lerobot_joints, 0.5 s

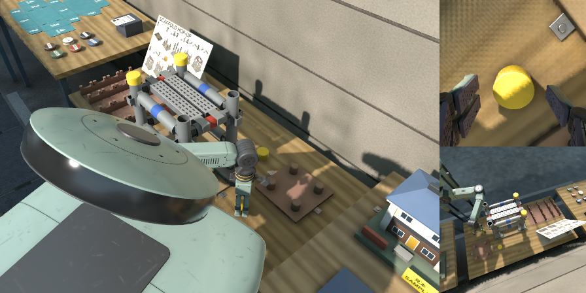R joints -70 89 97 118 94 84 16, 648 81 722, 0 0 -100, 90 44 0, 80. Torso joints 602. Base. Camera -76 -272 1770, 61 38 -69, 53 -85 0
{"j1.pos": -69.5, "j2.pos": 88.7, "j3.pos": 97.3, "j4.pos": 117.6, "j5.pos": 94.5, "j6.pos": 84.3, "j7.pos": 15.7, "grip.pos": 67, "t1.pos": 601.6, "forward.pos": 0.0, "left.pos": 0.0, "turn_left.pos": 0.0}

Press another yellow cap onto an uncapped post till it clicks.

{"j1.pos": -69.3, "j2.pos": 87.6, "j3.pos": 99.2, "j4.pos": 117.0, "j5.pos": 96.3, "j6.pos": 83.1, "j7.pos": 15.7, "grip.pos": 29, "t1.pos": 601.7, "forward.pos": 0.0, "left.pos": 0.1, "turn_left.pos": 0.0}
